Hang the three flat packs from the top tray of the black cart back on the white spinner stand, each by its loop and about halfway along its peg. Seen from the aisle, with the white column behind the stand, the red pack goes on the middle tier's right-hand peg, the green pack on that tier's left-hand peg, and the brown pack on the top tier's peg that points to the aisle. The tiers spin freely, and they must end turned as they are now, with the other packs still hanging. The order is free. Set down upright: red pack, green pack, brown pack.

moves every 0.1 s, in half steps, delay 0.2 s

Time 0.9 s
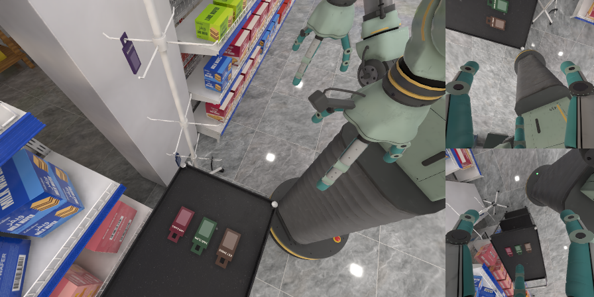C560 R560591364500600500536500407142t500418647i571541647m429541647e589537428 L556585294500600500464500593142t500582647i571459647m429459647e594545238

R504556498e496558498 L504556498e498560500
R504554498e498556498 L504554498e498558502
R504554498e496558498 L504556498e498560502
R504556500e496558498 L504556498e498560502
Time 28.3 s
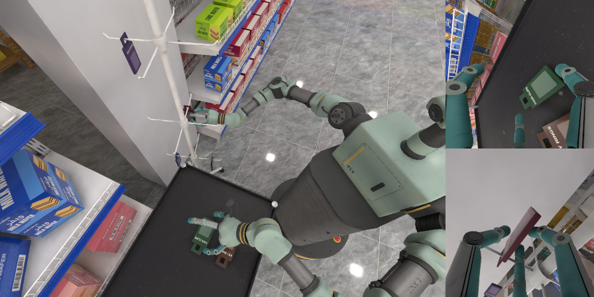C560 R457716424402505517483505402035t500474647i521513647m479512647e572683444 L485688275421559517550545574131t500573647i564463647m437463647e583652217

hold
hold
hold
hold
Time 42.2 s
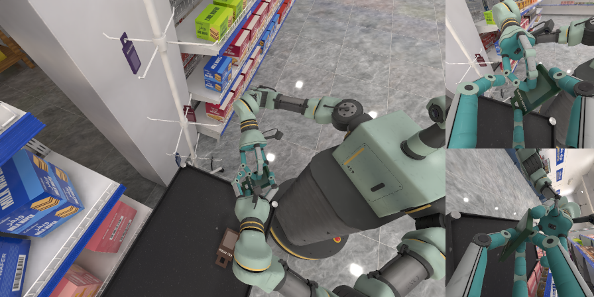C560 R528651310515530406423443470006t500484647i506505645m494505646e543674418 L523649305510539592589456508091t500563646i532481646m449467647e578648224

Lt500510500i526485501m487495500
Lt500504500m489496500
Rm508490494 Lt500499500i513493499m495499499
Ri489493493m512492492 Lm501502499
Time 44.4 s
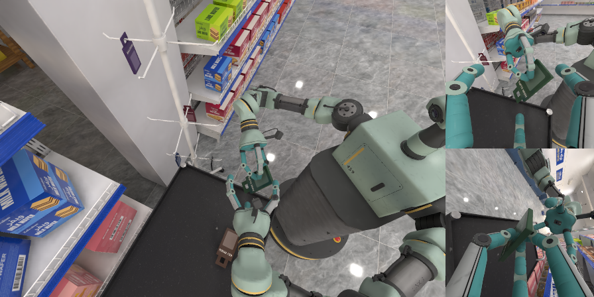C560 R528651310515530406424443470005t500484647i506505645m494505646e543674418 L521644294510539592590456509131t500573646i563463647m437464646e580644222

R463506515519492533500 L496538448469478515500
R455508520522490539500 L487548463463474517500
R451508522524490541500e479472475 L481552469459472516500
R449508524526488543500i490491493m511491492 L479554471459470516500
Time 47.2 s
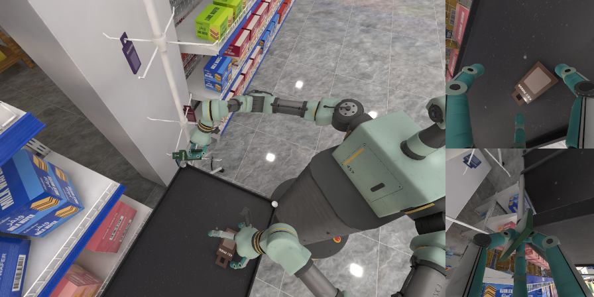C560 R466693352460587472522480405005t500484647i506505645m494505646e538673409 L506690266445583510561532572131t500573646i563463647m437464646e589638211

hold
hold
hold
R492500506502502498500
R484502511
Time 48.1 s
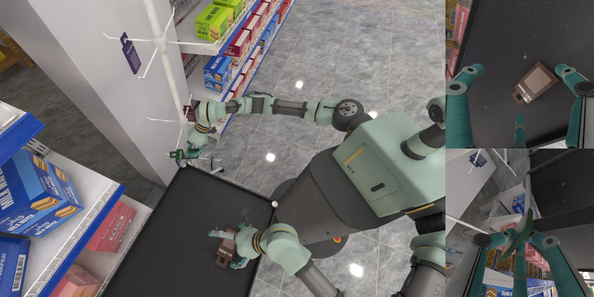C560 R463695355458587474522482404005t500484647i506505645m494505646e538674408 L506690266445583510561532572131t500573646i563463647m437464646e589638211

R505520524
R505522524
R505520522502502504500
R505518520500504508500
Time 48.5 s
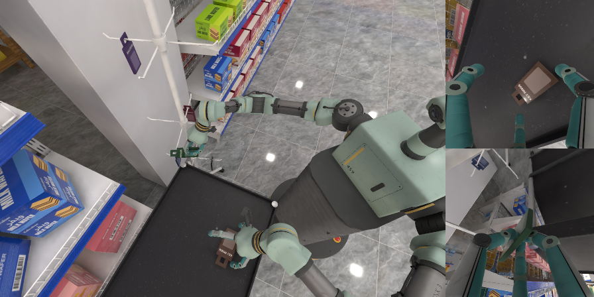C560 R462698359458587474522482404005t500484647i506505645m494505646e539676410 L506690266445583510561532572131t500573646i563463647m437464646e589638211

R505514516500506512500
R507510514499508514500
R508510512499510518500
R506510510499510520500
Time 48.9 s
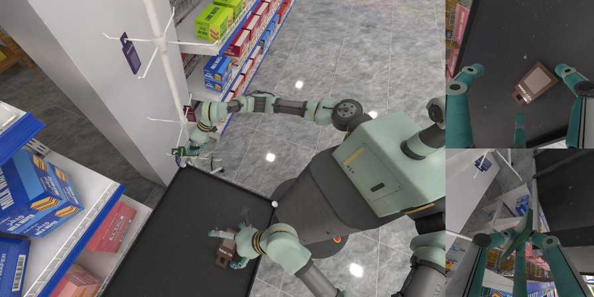C560 R462702362454585475521483404005t500484647i506505645m494505646e542679414 L506690266445583510561532572131t500573646i563463647m437464646e589638211

R504512508499512524500e525538515
R504514506499512528500
R504516502501514532500
R502516500501514532500
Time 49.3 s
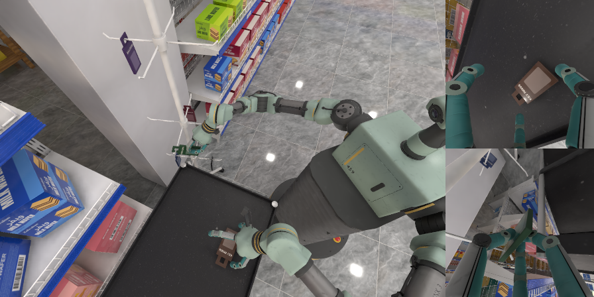C560 R463704364444580478517485403005t500484647i506505645m494505646e546682418 L506690266445583510561532572131t500573646i563463647m437464646e589638211

R502516500501514532500
R500514500501514532500
R500514500501512532500
R500514500501512530500
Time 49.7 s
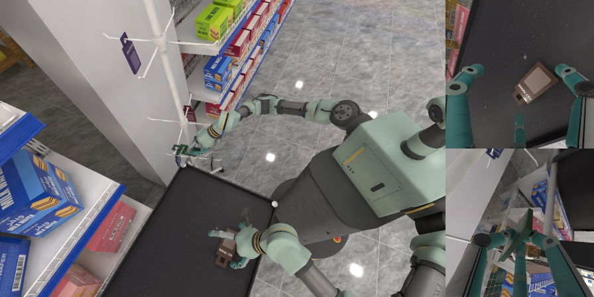C560 R462707364430569483512487401005t500484647i506505645m494505646e551689420 L506690266445583510561532572131t500573646i563463647m437464646e589638211

R500514500501512530500
R498512500501512528500
R496512500501512528500
R496512502503510528500
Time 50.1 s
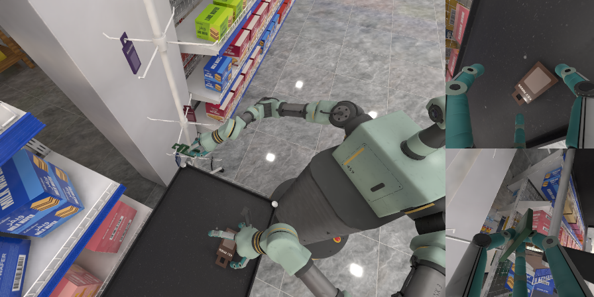C560 R461709365417555489506489401005t500484647i506505645m494505646e556697421 L506690266445583510561532572131t500573646i563463647m437464646e589638211

R496514502503510528500
R496512504503510528500
R496512502503510528500
R494512504505510528500
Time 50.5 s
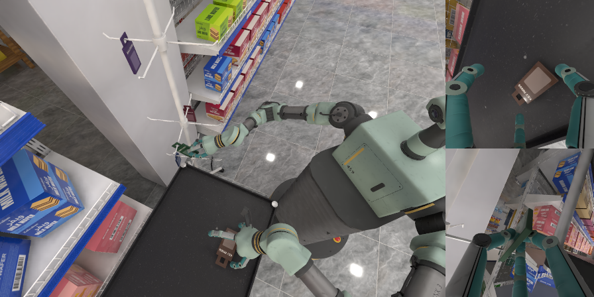C560 R460711365410544494503491400005t500484647i506505645m494505646e559701419 L506690266445583510561532572131t500573646i563463647m437464646e589638211

R494510504505510528500
R492510504505510526500
R494510504503508526500
R492510504503508526500
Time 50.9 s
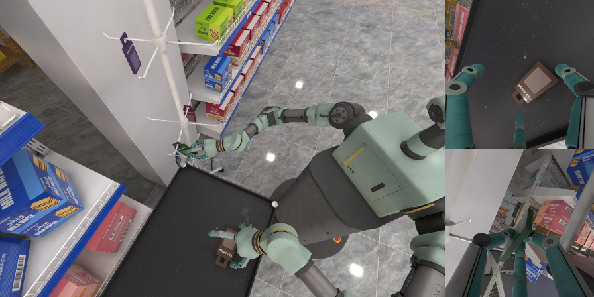C560 R458713366405530499498493400005t500484647i506505645m494505646e562708417 L506690266445583510561532572131t500573646i563463647m437464646e589638211

R492508504505508526500
R492508504505508526500
R490506506505508524500
R492508506505508524500
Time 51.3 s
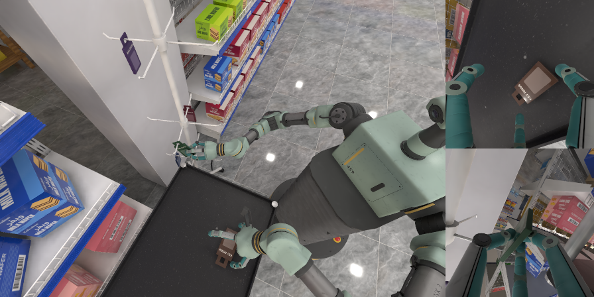C560 R456715367402517504495494400005t500484647i506505645m494505646e565713413 L506690266445583510561532572131t500573646i563463647m437464646e589638211

R490506508505508524500
R492506506505508524500
R490504506505506524500
R490504506505506522500
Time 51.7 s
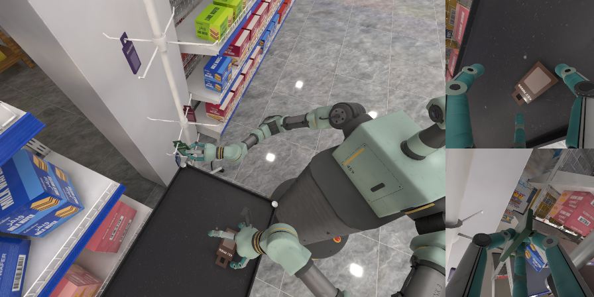C560 R454716369400502509491496401005t500484647i506505645m494505646e567718408 L506690266445583510561532572131t500573646i563463647m437464646e589638211

R490504508505506522500
R490504506505506522500
R490504508505506522500
R490506508507506522500
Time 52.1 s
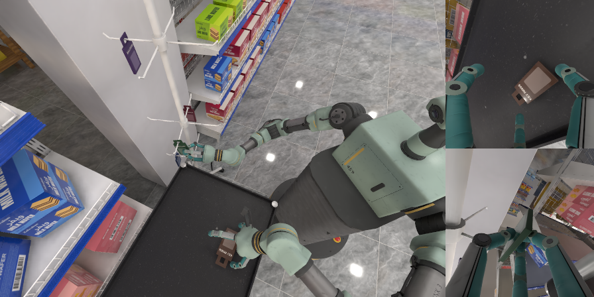C560 R452717370401492512488497401005t500484647i506505645m494505646e568720405 L506690266445583510561532572131t500573646i563463647m437464646e589638211

R495506514505504520500
R499508518503504516500
R503506516
hold
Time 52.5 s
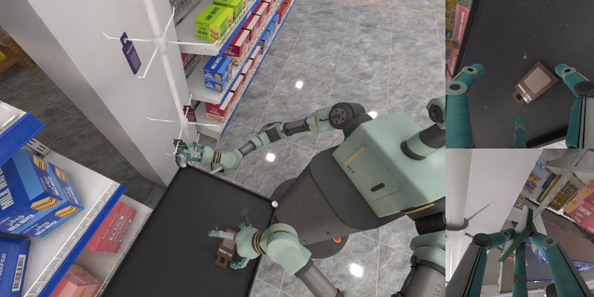C560 R451718372403480515485499401005t500484647i506505645m494505646e567721400 L506690266445583510561532572131t500573646i563463647m437464646e589638211

hold
R504496502502500500500
hold
hold
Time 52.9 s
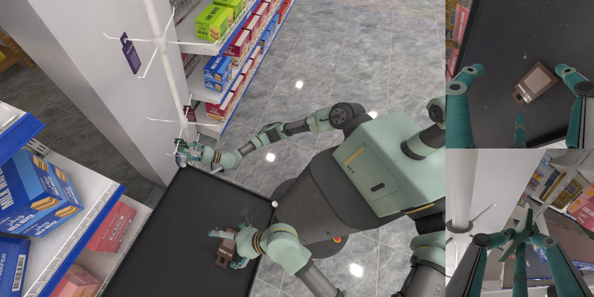C560 R451719373404477515484499401005t500484647i506505645m494505646e568722400 L506690266445583510561532572131t500573646i563463647m437464646e589638211

R502496500t500509496i492494495m509494494
Rt500503499i497498499m503498499
Rt500499500i501500500m499500500
Rt500498500i502501500m498501500
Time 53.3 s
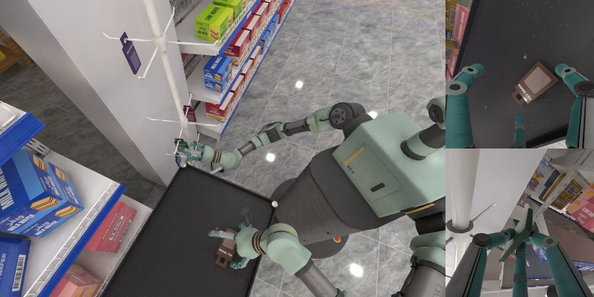C560 R451719373404477515485499401006t500484647i506505645m494505646e568722400 L506690266445583510561532572131t500573646i563463647m437464646e589638211

Rt500497499i503502499m497501499
Rt500496500i504502500m496502500
Rt500489499i513507500m485508500
Rt500492500i512506501m486507501
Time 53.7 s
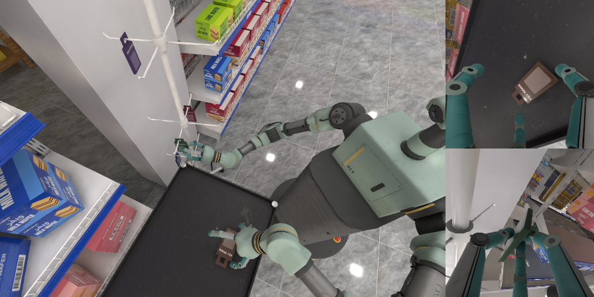C560 R451719374404477515485499401013t500480647i509507645m491507646e568722400 L506690266445583510561532572131t500573646i563463647m437464646e589638211

Rt500497500i510505501
hold
Rt500502500m498500500
hold
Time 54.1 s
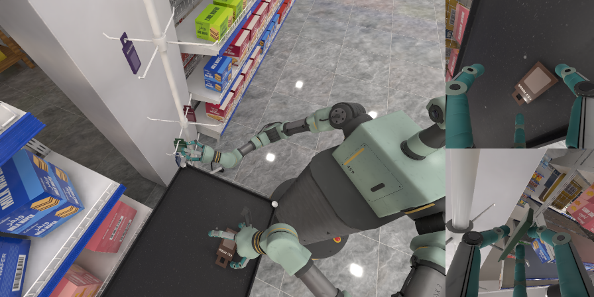C560 R451719374404477515485499401035t500473647i521513646m479513646e568722400 L506690266445583510561532572131t500573646i563463647m437464646e589638211

Ri501500500
hold
hold
hold
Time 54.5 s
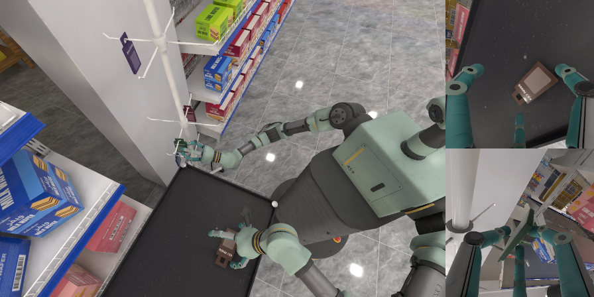C560 R451719374404477515485499401036t500474647i522513646m477513646e568722400 L506690266445583510561532572131t500573646i563463647m437464646e589638211

hold
R502494500
hold
hold
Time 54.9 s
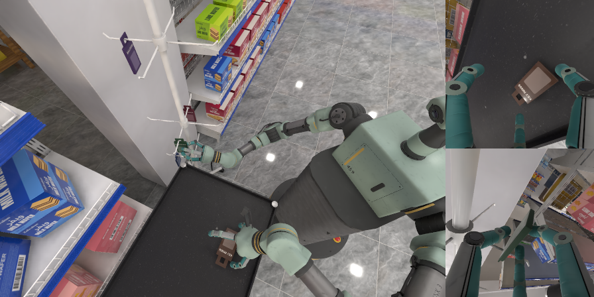C560 R451719374404477515485499401036t500474647i522513646m477513646e568722400 L506690266445583510561532572131t500573646i563463647m437464646e589638211

hold
R502496500 L490508502
L482520503
L482534505
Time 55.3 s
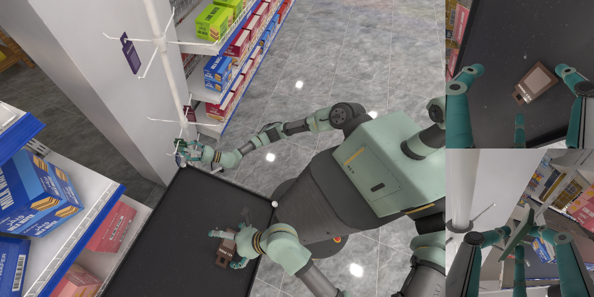C560 R451719374404477515485499401036t500474647i522513646m477513646e568721401 L506690266445583510561532572131t500573646i563463647m437464646e589638211

L488540504
L496538502
L500530500
hold
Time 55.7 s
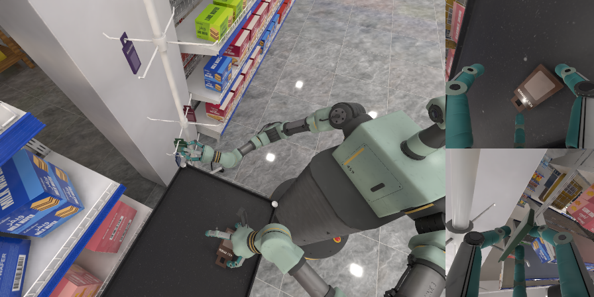C560 R451719374404477515485499401036t500474647i522513646m477513646e568721401 L503695266445583510561532572131t500573646i563463647m437464646e587641212

L504508498
hold
hold
hold
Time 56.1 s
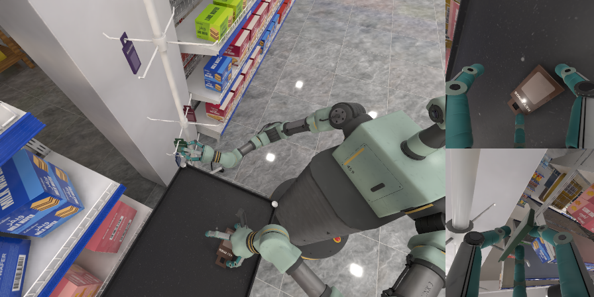C560 R451719374404477515485499401036t500474647i522513646m477513646e568721401 L503699266445583510561532572131t500573646i563463647m437464646e587643213

hold
L502498500
L502500500
L502502500
L502504500
L502506500
L502498500
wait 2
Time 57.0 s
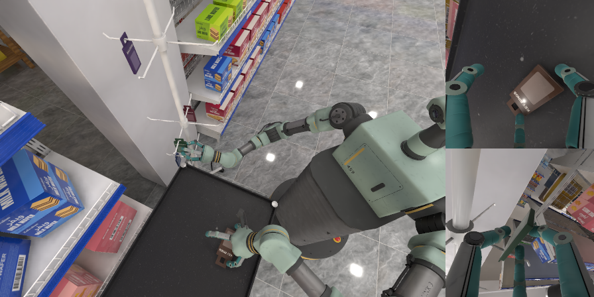C560 R451719374404477515485499401036t500474647i522513646m477513646e568721401 L503699266445583510561532572130t500573646i563463647m437464646e587644212

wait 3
Lt500496501i498501500m503501500
L502500498t500488500i491505500m510506500
L502502498t500487500i490506500m511506500
Li490506500m511506500
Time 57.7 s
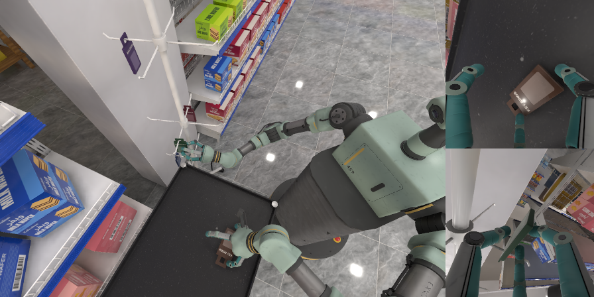C560 R451719374404477515485499401036t500474647i522513646m477513646e568721401 L503699266445583510561532572129t500573647i563464647m437464646e587644213

L502502498t500499500i490506500m511506500
Lt500509500i490506500m500501500
Li490506500
Lt500501500i499500500m501502500
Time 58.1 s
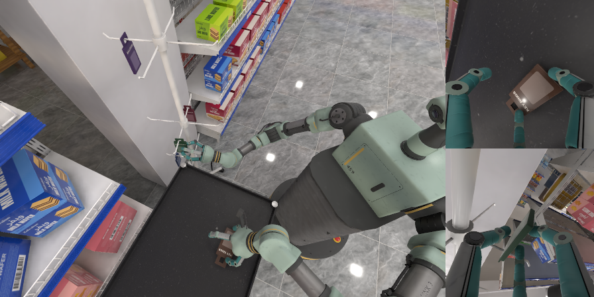C560 R451719374404477515485499401036t500474647i522513646m477513646e568721401 L503700266445583510561532572106t500562647i551471647m448468646e587644213

L504502500t500493500i496502500m509506500
Lt500487500i492505499m514509500
Lt500486500i489507498m515510499
Li491505499m514512499
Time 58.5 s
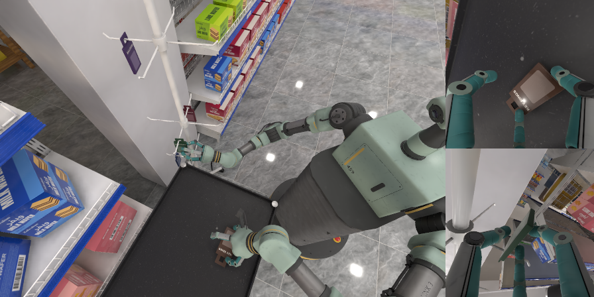C560 R451719374404477515485499401036t500474647i522513646m477513646e568721401 L503700266445583510561532572100t500565647i543475647m450470646e587644212

hold
Li498501500m511515499
hold
hold
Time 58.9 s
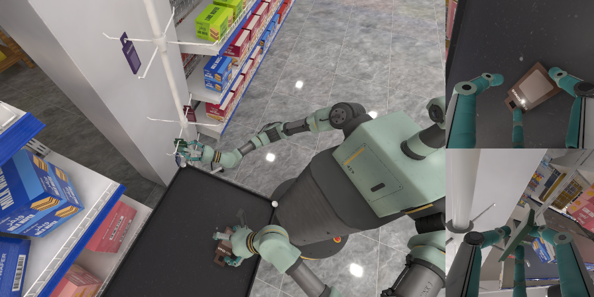C560 R451719374404477515485499401036t500474647i522513646m477513646e568721401 L503700266445583510561532572090t500562646i533481645m452467646e587644212

R524500495t500496500i504502500m496502500 L502476500
R546504492t500490500i509505500m491505500 L504452500
R573504485504500500500m492505500 L508424500502498502500
R585496479510498502500 L520406499506494502500m511516499
R573470473524496505500 L536394497514484507500
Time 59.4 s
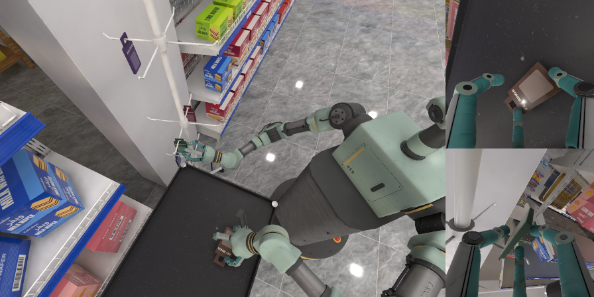C560 R453719373404477515485499401044t500470647i525515646m474515646e569722401 L503698266445583510561532572090t500562646i533481645m452467646e587643212

R553440466536494507500 L554392494522474507500
R534416461544494510500 L566394495530466509500
R526406459548492510500 L570396493534462509500
R522404457550492510500e472458545 L562400492534460511500
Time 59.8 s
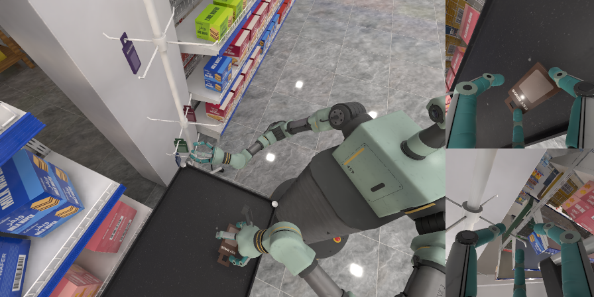C560 R465715369404474510487512402056t500464647i531518646m469518647e576724408 L508681266441580511553528580090t500562646i533481645m452468646e593633208

R524404457552492510500 L546406492534460511500
R526408453552492510500 L522410493534460511500m510517499
R530416447552494510500 L498418492536462509500
R534422439552494510500 L466424491536462511500
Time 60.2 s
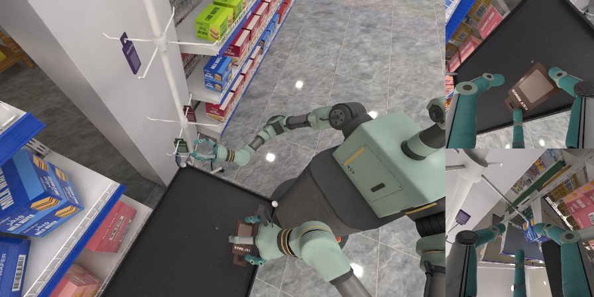C560 R468702363405468500489534406056t500464647i531518646m469518647e573719413 L516667265435575512536517592090t500562646i533481645m452468646e598629204

R539430433552496510500 L440430488536462511500
R543436428552496510500 L420438489534464511500
R547444422552498510500 L412444489532466511500
R551448418552500512500 L420454491528470511500
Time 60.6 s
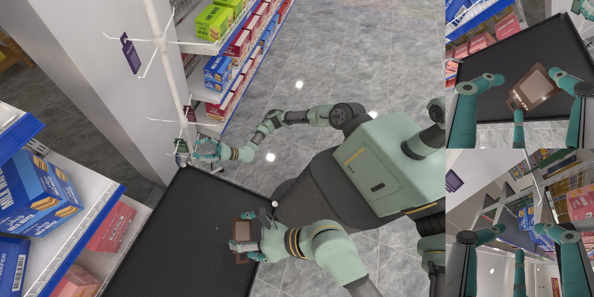C560 R473689353407465488489558419056t500464647i531518646m469518647e569713418 L513655264429569511515500599090t500562646i533481645m450469646e599628204

R553452414552500512500 L438464492522478509500
R555454412552500512500e461478478 L462476495514486507500
R556454410552500510500e457478474 L482486495
R556454410552500510500e455478468
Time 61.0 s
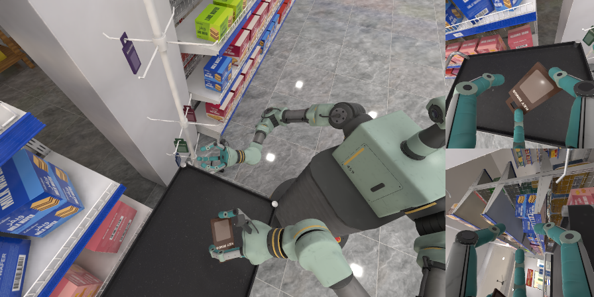C560 R480682341409465478485577438056t500464647i531518646m469518647e564710417 L499647262423564509499485599090t500562646i533481645m450469646e593628209

R556456410552500510500e454480460
R556456410552500512500e452480454
R556454410552500512500
R556454410552500512500
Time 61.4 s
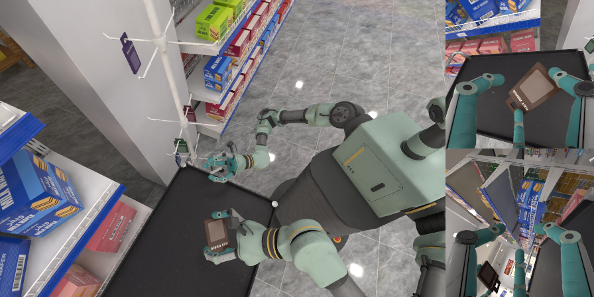C560 R488675327411467468480590461056t500464647i531518646m469518647e558706412 L497646262422562508496482598090t500562646i533481645m450469646e592628210

R556454410552500510500
R556454410552500510500
R558454410552500510500
R558454410552500510500
